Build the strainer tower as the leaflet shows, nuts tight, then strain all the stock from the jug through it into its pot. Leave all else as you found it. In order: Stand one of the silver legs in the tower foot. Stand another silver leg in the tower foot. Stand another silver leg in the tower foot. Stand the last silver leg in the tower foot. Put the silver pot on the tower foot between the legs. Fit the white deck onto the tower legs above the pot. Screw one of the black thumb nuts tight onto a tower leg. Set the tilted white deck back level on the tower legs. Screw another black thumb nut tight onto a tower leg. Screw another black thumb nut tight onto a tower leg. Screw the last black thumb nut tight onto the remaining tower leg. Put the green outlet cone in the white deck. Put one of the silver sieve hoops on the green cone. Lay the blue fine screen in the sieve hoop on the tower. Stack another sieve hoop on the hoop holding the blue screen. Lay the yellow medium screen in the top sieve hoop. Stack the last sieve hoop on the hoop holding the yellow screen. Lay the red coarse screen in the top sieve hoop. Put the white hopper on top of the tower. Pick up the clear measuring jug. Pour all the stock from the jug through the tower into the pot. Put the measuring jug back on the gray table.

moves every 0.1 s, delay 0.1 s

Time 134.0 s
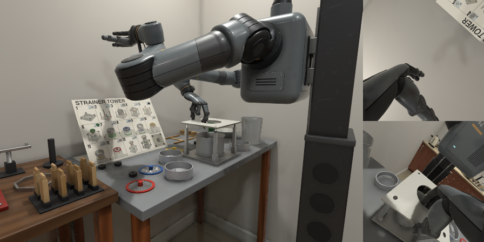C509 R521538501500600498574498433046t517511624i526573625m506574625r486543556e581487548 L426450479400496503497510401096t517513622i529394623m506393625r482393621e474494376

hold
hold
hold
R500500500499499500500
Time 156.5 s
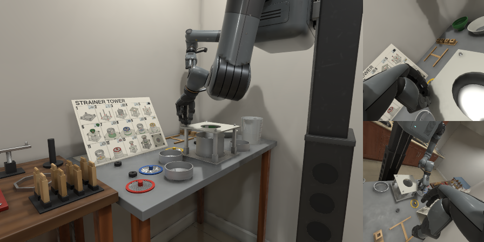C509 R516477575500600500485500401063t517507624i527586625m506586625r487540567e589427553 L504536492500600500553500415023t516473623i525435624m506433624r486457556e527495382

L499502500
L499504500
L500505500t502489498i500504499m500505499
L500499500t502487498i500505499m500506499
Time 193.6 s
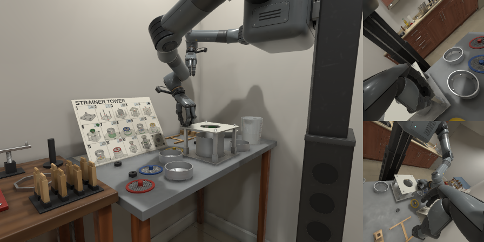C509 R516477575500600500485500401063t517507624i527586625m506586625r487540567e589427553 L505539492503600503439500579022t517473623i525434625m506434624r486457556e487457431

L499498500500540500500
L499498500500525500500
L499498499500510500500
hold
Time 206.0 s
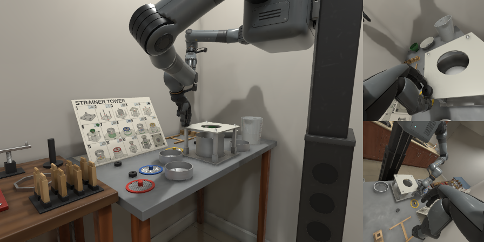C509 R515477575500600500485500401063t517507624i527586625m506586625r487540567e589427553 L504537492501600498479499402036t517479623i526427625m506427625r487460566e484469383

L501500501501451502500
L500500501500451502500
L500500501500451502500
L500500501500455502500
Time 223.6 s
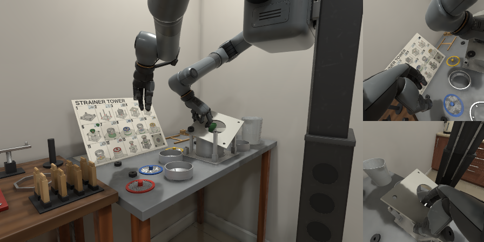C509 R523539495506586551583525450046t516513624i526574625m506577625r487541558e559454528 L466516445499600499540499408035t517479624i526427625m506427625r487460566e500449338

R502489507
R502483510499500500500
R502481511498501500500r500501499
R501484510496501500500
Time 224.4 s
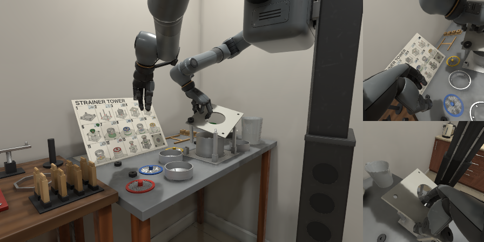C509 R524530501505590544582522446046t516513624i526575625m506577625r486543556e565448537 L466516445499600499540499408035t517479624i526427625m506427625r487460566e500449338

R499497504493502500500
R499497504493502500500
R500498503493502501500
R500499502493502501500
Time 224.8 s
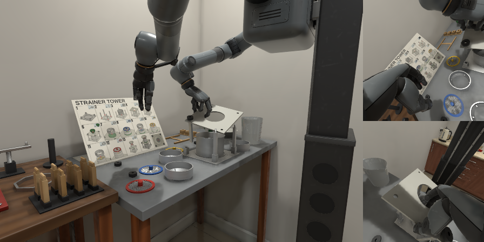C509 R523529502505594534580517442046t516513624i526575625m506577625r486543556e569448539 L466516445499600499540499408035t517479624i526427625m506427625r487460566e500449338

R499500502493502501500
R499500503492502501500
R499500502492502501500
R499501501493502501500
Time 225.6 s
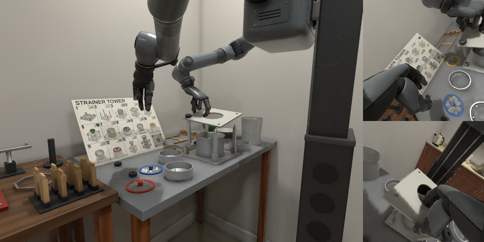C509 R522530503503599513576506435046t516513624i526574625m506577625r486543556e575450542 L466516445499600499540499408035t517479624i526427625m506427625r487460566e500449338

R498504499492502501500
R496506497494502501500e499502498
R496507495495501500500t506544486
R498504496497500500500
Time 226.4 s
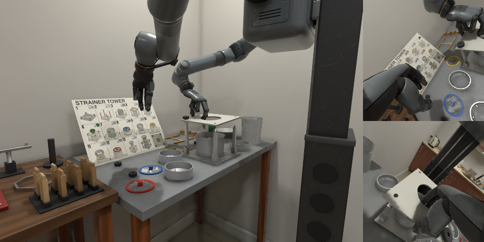C509 R520533501502600500573499432046t517513624i526575625m506576625r486543556e575452541 L466516445499600499540499408035t517479624i526427625m506427625r487460566e500449338

R501499500498500501500
R500499500497499502500
R500501500496498502500
R501502501497498502500
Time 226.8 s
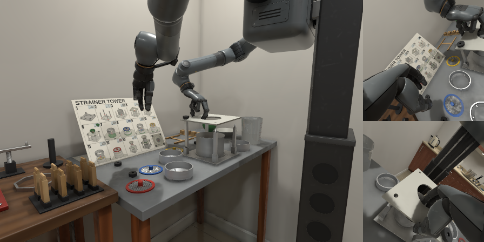C509 R520533501500600498574499433046t517513624i526575625m506576625r486543556e576452542 L466516445499600499540499408035t517479624i526427625m506427625r487460566e500449338

R501502501498499502500
hold
hold
hold
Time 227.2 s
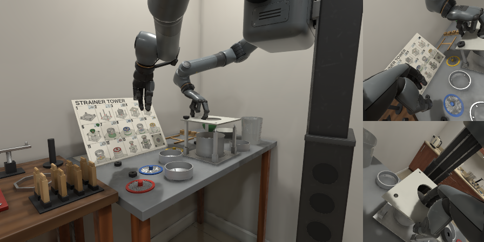C509 R520534501497600495575499434046t517513624i526575625m506576625r486543556e577453542 L466516445499600499540499408035t517479624i526427625m506427625r487460566e500449338

hold
hold
hold
R501499499
R501500499
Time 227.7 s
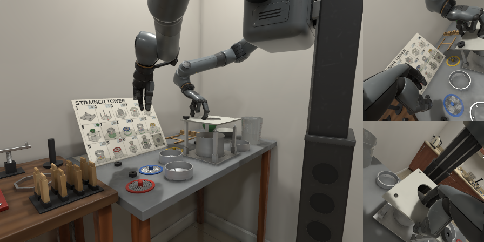C509 R520534501497600495575499434046t517513624i526575625m506576625r486543556e577453542 L466516445499600499540499408035t517479624i526427625m506427625r487460566e500449338

R501502499
R501502499
R500502500
R500503500
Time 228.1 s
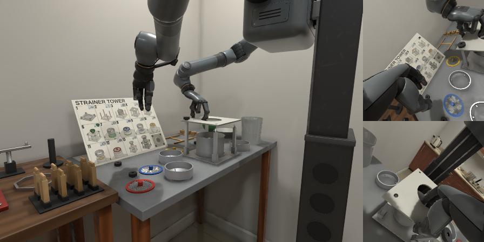C509 R520535501497600495575499434046t517513624i526575625m506576625r486543556e577453542 L466516445499600499540499408035t517479624i526427625m506427625r487460566e500449338

R500503500
R500504499
R500504500
R500504500
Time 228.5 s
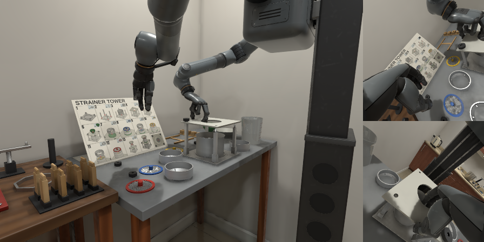C509 R520537501497600495575499434046t517513624i526575625m506576625r486543556e577454541 L466516445499600499540499408035t517479624i526427625m506427625r487460566e500449338

R500502500499500500500
hold
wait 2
R500500500
R500502500
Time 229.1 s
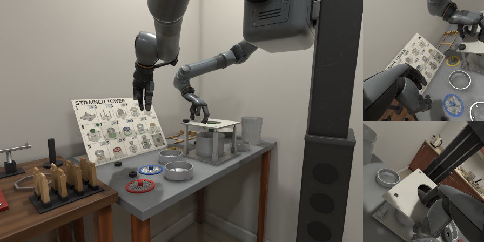C509 R520538501497600495575499434046t517513624i526575625m506576625r486543556e577455540 L466516445499600499540499408035t517479624i526427625m506427625r487460566e500449338

R500504500
R500504500
R500504499
R500504499
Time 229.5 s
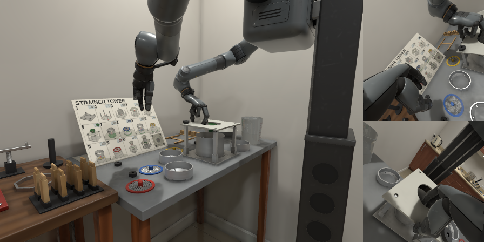C509 R520540501497600495575499434046t517513624i526575625m506576625r486543556e576456540 L466516445499600499540499408035t517479624i526427625m506427625r487460566e500449338

R500504500
R501504500
R501504500
R500504500
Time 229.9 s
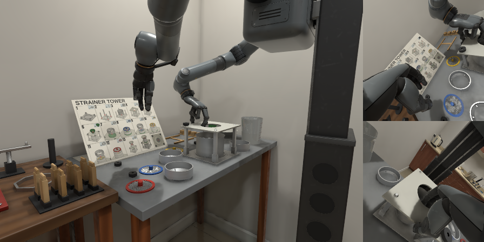C509 R520542501497600495575499434046t517513624i526575625m506576625r486543556e576457539 L466516445499600499540499408035t517479624i526427625m506427625r487460566e500449338

R500504500
R500499500
Rt504544486m500477491
hold
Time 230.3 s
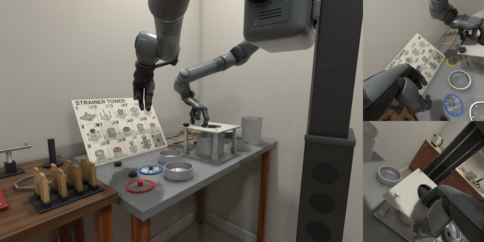C509 R520543501497600495575499434046t517513624i526575625m506576625r486543556e576457539 L466516445499600499540499408035t517479624i526427625m506427625r487460566e500449339

hold
hold
hold
R500500499t502534492i499482496m500483494
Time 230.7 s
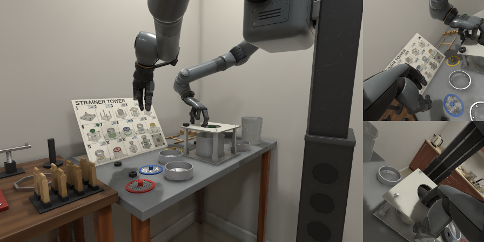C509 R520543501497600495575499434046t517513624i526575625m506576625r486543556e576457539 L466516445499600499540499408035t517479624i526427625m506427625r487460566e500449338

Rt501512499i500494499m500494499
Rt500499500i500501500m500501500
Rt500499500m500501500
Rt500499500i500502500m500502500
Rt500499500i500502500m500502500
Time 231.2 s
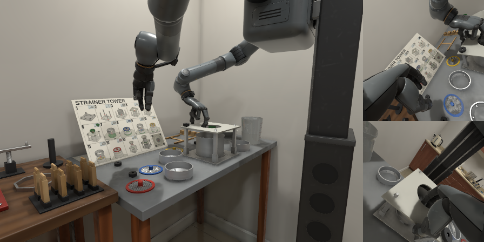C509 R520543501497600495575498434051t517510624i526576625m506578625r486543556e576457539 L466516445499600499540499408035t517479624i526427625m506427625r487460566e500449338

Rt500496500i501505500m500505500r500499502
Rt500493499i501510500m500510499r500499505
Rt500496500i501508500m500507500r500498506
Rt499500500m500503500r500498506
R500498500r500499505
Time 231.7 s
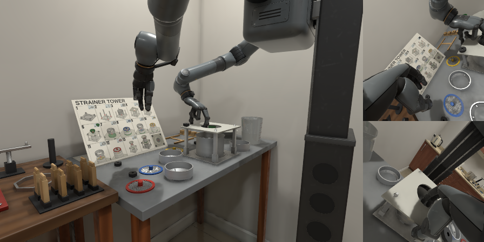C509 R520543501497600494575498434065t517504623i527585625m506587625r487541561e576457539 L466516445499600499540499408035t517479624i526427625m506427625r487460566e500449338

R498491498r500500504
R495482496t500502500
R489476490501504499500
R482475483501508499500
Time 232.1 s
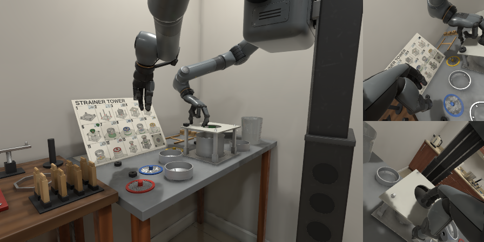C509 R519539500497600494575498434064t516506624i527586625m506587625r487540566e576456539 L466516445499600499540499408035t517479624i526427625m506427625r487460566e500449338

R476478478501512499500
R475484477502514499500
R477491480502514499500
R482497483502514498500e489500492
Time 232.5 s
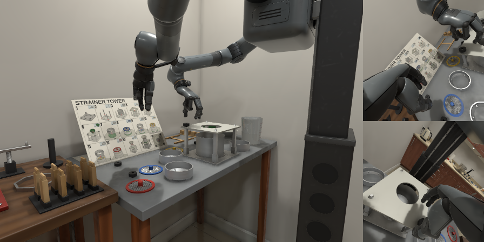C509 R509530492498600497563499423063t517507624i527586625m506587625r487540566e570454537 L466516445499600499540499408035t517479624i526427625m506427625r487460566e500449338

R489501490501512499500e494499496
R495503496501508500500
R499502499500504500500
hold
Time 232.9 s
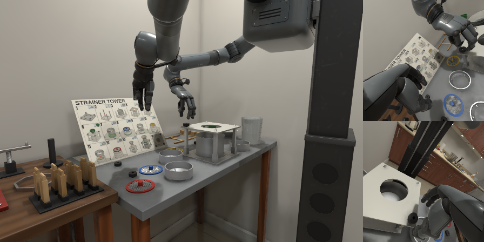C509 R504530487500600500549500413063t517507624i527586625m506587625r487540566e567454535 L466516445499600499540499408035t517479624i526427625m506427625r487460566e500449339

R501500500500500500500
hold
hold
R500500500
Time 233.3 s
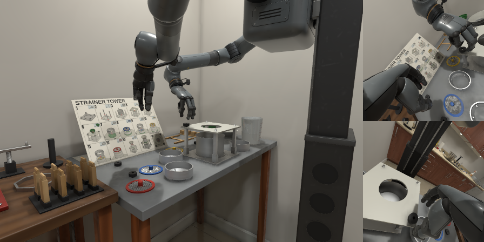C509 R504530487500600499548499412063t517507624i527586625m506587625r487540566e568454535 L466516445499600499540499408035t517479624i526427625m506427625r487460566e500449339

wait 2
R501509503t500505500i500495500m500494500
R502518506t500511500i499489500m500489500
R502521504t500505500i500498500m500498499
R500518502t501518498i499492499m500492498r500500498
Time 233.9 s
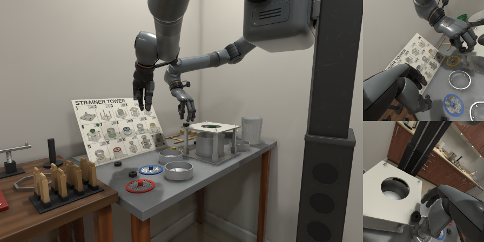C509 R504534488500600499548499412054t517511624i527582625m506581625r487540566e568456534 L466516445499600499540499408035t517479624i526427625m506427625r487460566e500449339

R500510500t500501500i500496500m500496500r500500501
Rt500502500r500500501
R500500500t500508499i500494500m500495500r500499500
Rt500499500i500499500m500499500r500499500
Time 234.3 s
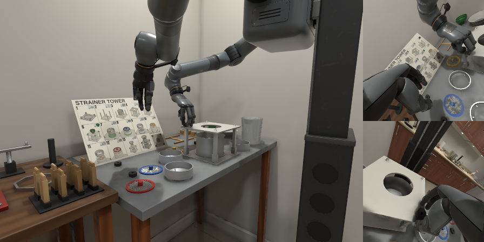C509 R504539488500600499548499412040t517519623i526575625m506575625r487540567e567458532 L466516445499600499540499408035t517479624i526427625m506427625r487460566e500449339

Rt500498500r500499500
Rm500502500r500500501
Rr500501500
Ri500501500
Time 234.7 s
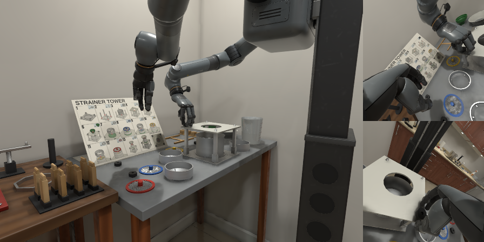C509 R504539488500600499548499412039t517519623i526574625m506574624r487540567e567458532 L466516445499600499540499408035t517479624i526427625m506427625r487460566e500449339

Rt500503500i500497500m500497500
Rt500505500i500495500m500495500
hold
Rt500504500i499495500m500495500
Rt500503500i499495500m500495500
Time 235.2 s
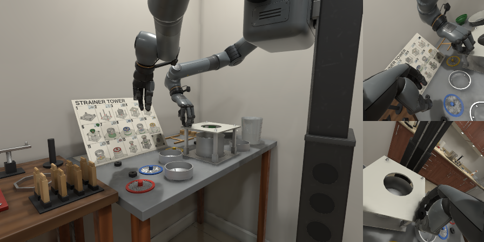C509 R504539488500600499548499412030t517523623i526570625m506570624r487540567e567458532 L466516445499600499540499408035t517479624i526427625m506427625r487460566e500449339

Rt500503500i499495500m500495500
Rt500504500i499494500m500495500
Rt500499500i500499500m500495500
Rm500495500
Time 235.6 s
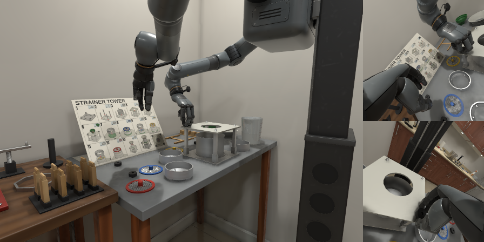C509 R504538488500600499548499412024t517524624i525566625m506564625r487540567e567458532 L466516445499600499540499408035t517479624i526427625m506427625r487460566e500449339

Rt501509498i499493498m500497498
Rt502525493i499486496m500491495r500500497
Rt503532489i499483494m500487493
Rr500500497
Ri499483494r500500497
Rr500500497
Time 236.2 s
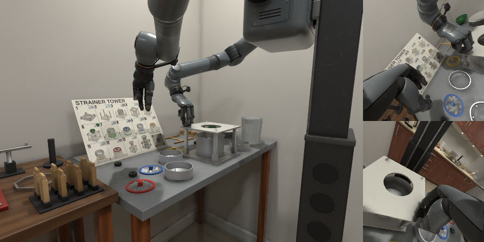C509 R504539488500600499548499412021t516527623i525564625m506563624r487540564e567458532 L466516445499600499540499408035t517479624i526427625m506427625r487460566e500449339

Rr500500497
hold
Rr500501497
hold
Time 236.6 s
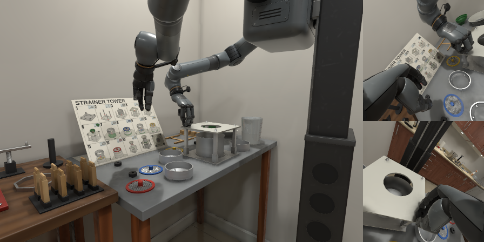C509 R504539488500600499548499412020t516527623i525564625m506563624r487541560e567458532 L466516445499600499540499408035t517479624i526427625m506427625r487460566e500449339

R500500500500501500500
R500500500500507500500r500501498
R500500500500514500500
R500500500500517500500
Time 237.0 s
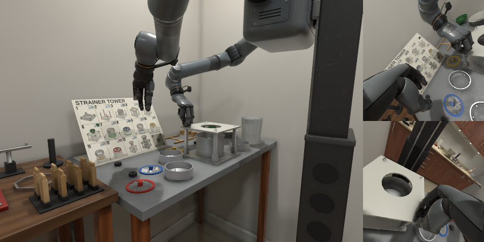C509 R504539488500600499539499408020t515527623i525564625m506563624r487542557e570459534 L466516445499600499540499408035t517479624i526427625m506427625r487460566e500449339

R500500500500517500500t506531488i499482494m500486494
R500500500500517500500t508535486i498481493m500483493r500501500
R500500500500517500500t510538483i498479492m500481491
R500500500500518501500t510540481i498478491m500480490
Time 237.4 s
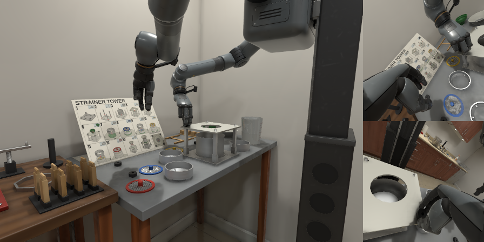C509 R505539488501600499517499401020t513527623i525563625m506564624r486543556e575460536 L466516445499600499540499408035t517479624i526427625m506427625r487460566e500449339

R499500500501517501500t511540482
R500500500500512500500t512540482i498479492
R500500500500508500500
R499501500500507500500
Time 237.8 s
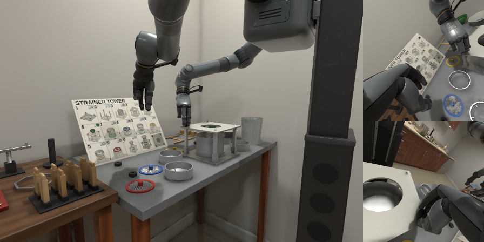C509 R505538488500600499497499400020t511527623i525563625m506564624r486543557e581460539 L466516445499600499540499408035t517479624i526427625m506427625r487460566e500449339

R499501500500507500500
R500500501500506500500t514540481
R500501501501506500500
R499501500501507500500
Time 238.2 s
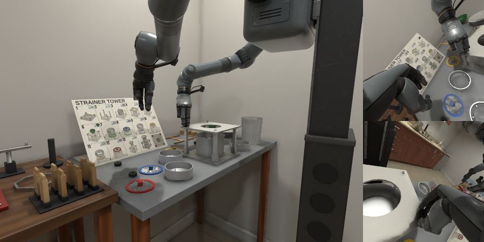C509 R505538488500600499488499401020t512527623i525563625m506564624r486543557e583461540 L466516445499600499540499408035t517479624i526427625m506427625r487460566e500449339

R500500500499498500500
Rt515541481
hold
hold
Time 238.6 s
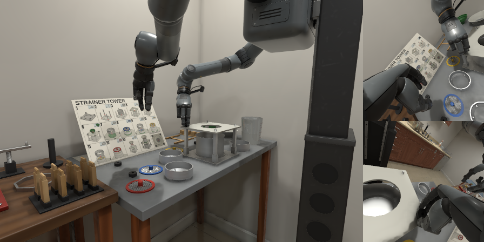C509 R504538488500600498490498401020t514527623i525563625m506563624r486543557e583461540 L466516445499600499540499408035t517479624i526427625m506427625r487460566e500449339

hold
Rt508524492i499488496m500489495
Rt501502500i500499500m500499500
Rt500499500i500501500m500501500
Rt500499500i500502500m500501500
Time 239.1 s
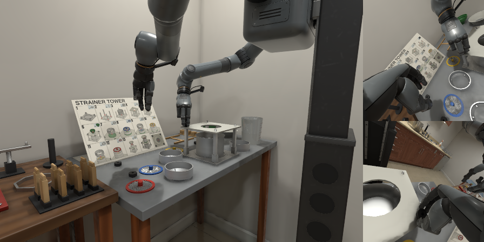C509 R505538488500600498490499401023t513525623i525564625m506564625r486543557e583461540 L466516445499600499540499408035t517479624i526427625m506427625r487460566e500449339

Rt501499500i500502500m500502500
Rt501498500i500502500m500502500
Rt502494500i501508500m500508500r500499503
Rt502493500i501511499m500509500r500499505
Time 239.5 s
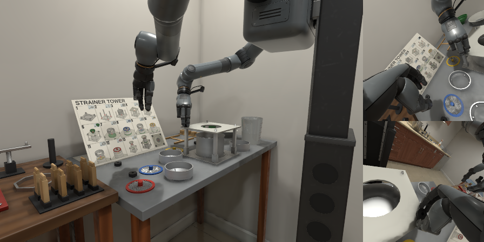C509 R505538488500600499489499401027t514523623i525567625m506567625r486543557e583461540 L466516445499600499540499408035t517479624i526427625m506427625r487460566e500449339

Rt502496500i501508499m500507500r500499505
Ri500503500r500499505
Rt501500500i500499500r500499505
Rr500499504
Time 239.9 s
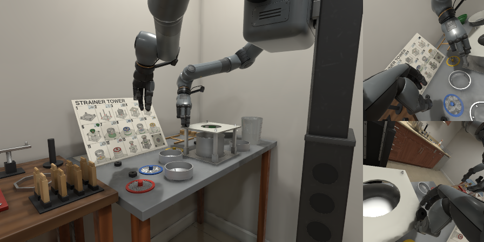C509 R504538488500600499489499401041t516518623i526576625m506575625r487541563e583461540 L466516445499600499540499408035t517479624i526427625m506427625r487460566e500449339

R500495500r500499503
R500484500
R499477501
R498479502500502500500
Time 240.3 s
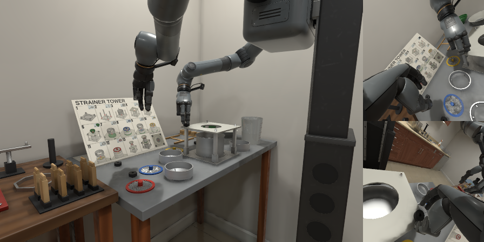C509 R504534488500600499489499401041t516518623i526575624m506575625r487540567e584460541 L466516445499600499540499408035t517479624i526427625m506427625r487460566e500449339

R495485506500505500500
R489492514500508500500
R484497523500512500500
R481500529500516500500
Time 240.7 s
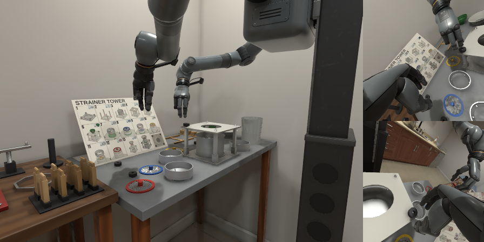C509 R501528493500600499480499402041t516518623i526575624m506575625r487540567e585457543 L466516445499600499540499408035t517479624i526427625m506427625r487460566e500449339

R481502534501518500500
R483503537501518500500e502496503
R486503538501518500500e503495504
R488502539501518500500
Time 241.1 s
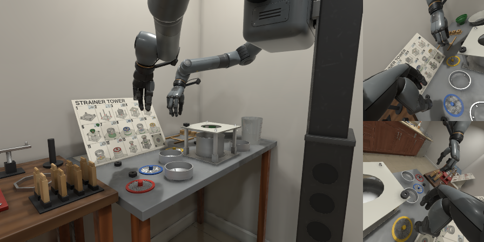C509 R493529508500600499454500411041t516518623i526575624m506575625r487540567e585456543 L466516445499600499540499408035t517479624i526427625m506427625r487460566e500449339

R491502540500518501500
R494502539500518501500
R497503540501519500500
R500502541501518500500
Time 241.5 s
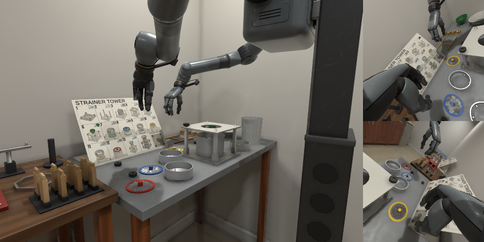C509 R489530525500600499432499427041t516518623i526575624m506575625r487540567e588455545 L466516445499600499540499408035t517479624i526427625m506427625r487460566e500449338

R503502540501518500500
R505502539501518500500
R508501540501519500500e514494505
R512501540500518500500e515493506
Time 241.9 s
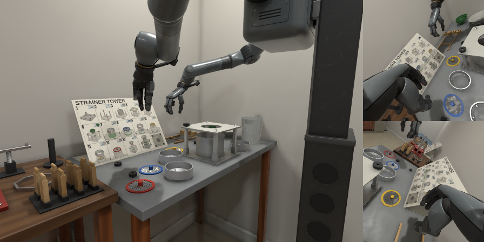C509 R490531543500600500414500449041t516518623i526575624m506575625r487540567e592454546 L466516445499600499540499408035t517479624i526427625m506427625r487460566e500449338

R514501538500517500500
R515500534501517500500
R514499528501515500500
R512500520501511500500
